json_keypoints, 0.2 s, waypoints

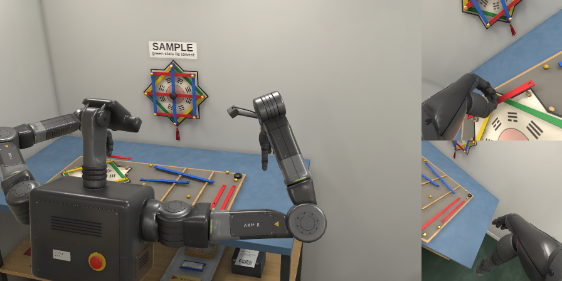R 365 -412 277, 0 0 -100, 100 0 0, 96, tips 15 -12 123, 21 106 124, 4 106 125, -13 107 122, -28 104 102. L 676 309 79, 6 -4 -100, -100 -8 -6, 0, tips 15 -40 123, 23 -51 124, 7 -56 125, -10 -43 56, -22 -42 51. Base. Camera -836 -599 853, 88 27 -39, 28 -96 -3
{"right": {"points": [365.4, -412.4, 397.3, 307.2, -412.2, 277.4, 423.2, -412.2, 277.2], "thumb": [15.0, -12.0, 123.1], "index": [21.1, 105.6, 124.2], "middle": [4.0, 106.2, 125.3], "ring": [-12.5, 106.7, 121.6], "little": [-28.1, 104.4, 102.2]}, "left": {"points": [668.8, 313.9, 198.7, 666.5, 308.5, 78.5, 686.4, 310.0, 79.7], "thumb": [15.4, -40.2, 122.8], "index": [23.1, -51.4, 123.6], "middle": [6.5, -56.0, 125.0], "ring": [-9.8, -42.5, 56.3], "little": [-21.9, -42.0, 51.1]}, "base": [0.0, 0.0, 0.000]}

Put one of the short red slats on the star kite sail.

{"right": {"points": [365.3, -412.4, 397.2, 307.3, -412.3, 277.2, 423.3, -412.3, 277.1]}, "left": {"points": [667.5, 328.6, 185.8, 663.9, 323.0, 65.6, 684.4, 324.5, 66.7], "thumb": [16.1, -44.1, 121.4], "index": [23.0, -51.3, 123.6], "middle": [6.2, -53.0, 123.2], "ring": [-9.9, -42.7, 56.1], "little": [-21.4, -41.1, 52.9]}, "base": [-0.4, -0.5, 0.000]}
